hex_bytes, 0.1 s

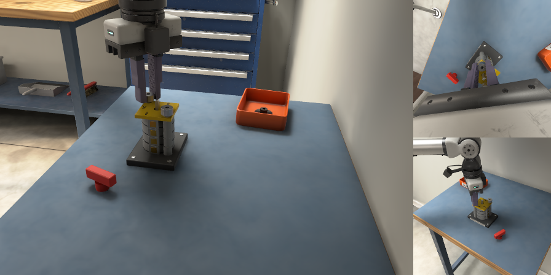R -91 223 539, 0 100 0, 75 -1 66, 17. Camera 322, 2 49 87, 100 -3 0

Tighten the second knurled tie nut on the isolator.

800800800800800800B5F
